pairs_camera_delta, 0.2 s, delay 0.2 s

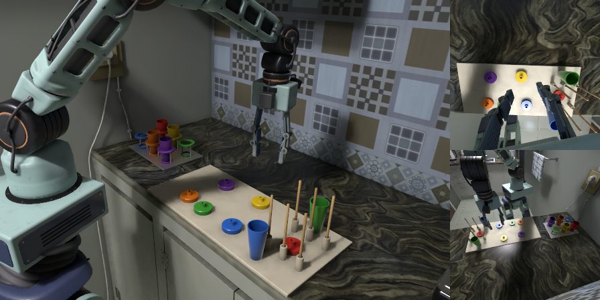R 115 3 910, -3 91 42, 86 24 -46, 60. Base. Camera 560, 2 -91 -42

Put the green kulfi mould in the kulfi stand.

position x=+73 y=+38 z=-54 rotation rx=-0.1 ry=+0.9 rz=+0.1 | base forward=+0 left=+0 turn_left=+0.0
